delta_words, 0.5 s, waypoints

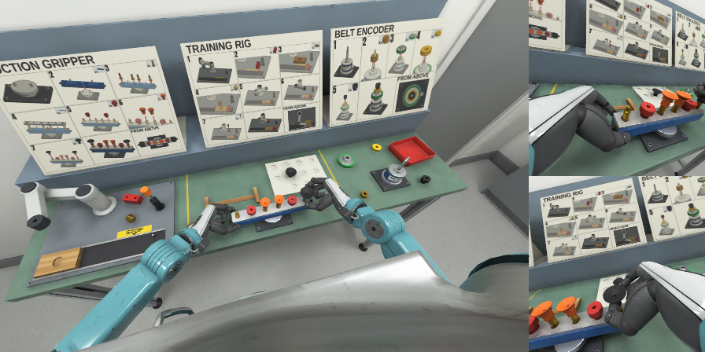R 119 529 306, -78 60 17, 17 -4 98, 4, tips 18 33 107, 18 59 109, 6 45 63. L -86 571 247, 76 62 20, 25 0 -97, 17, tips 15 -25 124, 14 -70 125, 6 -45 63. Base. Head -14 54. Camera 615, 0 81 58, 100 0 0

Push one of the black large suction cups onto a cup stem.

R right 1 down 2 tipaway 0 open 3t500498500i500502500m500500500 L up 1 tipaway 0 close 15t504464485i506536485m500500500 B500500500
